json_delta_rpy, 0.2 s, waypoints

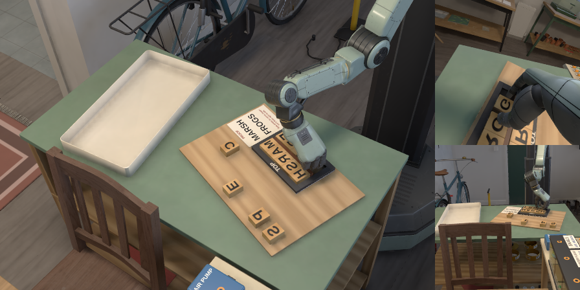R 560 -146 848, -30 -11 -95, 48 84 -25, 25, tips 19 25 149, 19 87 151, 8 52 89, -14 48 79. Camera 1613 183 2130, -57 -35 -75, -46 88 -6

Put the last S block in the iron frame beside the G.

{"arm": {"position": {"x": -5.0, "y": -8.8, "z": -0.1}, "rotation": {"roll": -0.1, "pitch": 0.0, "yaw": 0.0}, "thumb": {"thumb_x": 0.1, "thumb_y": -0.2, "thumb_z": 0.0}, "index": {"index_x": -0.2, "index_y": -0.3, "index_z": 0.0}, "middle": {"middle_x": -0.1, "middle_y": -0.1, "middle_z": -0.5}, "ring": {"ring_x": 0.0, "ring_y": -0.4, "ring_z": -0.2}}}
